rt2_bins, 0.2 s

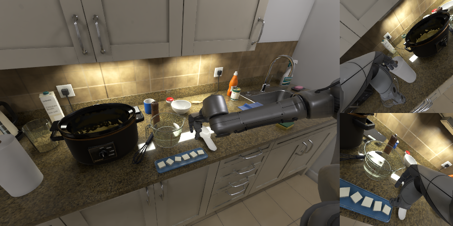R 598 -351 1040, 0 -1 -100, 99 -13 0, 21, tips 14 24 134, 17 75 135, 7 47 80, -11 44 71. L 559 394 1230, 1 2 -100, -98 19 -1, 89, tips 10 1 134, 25 -103 135, 7 -104 135, -11 -104 131. Base. Camera 137 -34 1497, 78 -33 -53, -38 -92 0

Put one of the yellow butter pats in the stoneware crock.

0 115 111 102 128 128 127 194 128 118 130 127 139 131 128 128 130 128 128 130 123 132 129 126 129 127 37 128 128 128 128 128 128 128 128 128 128 128 128 128 128 128
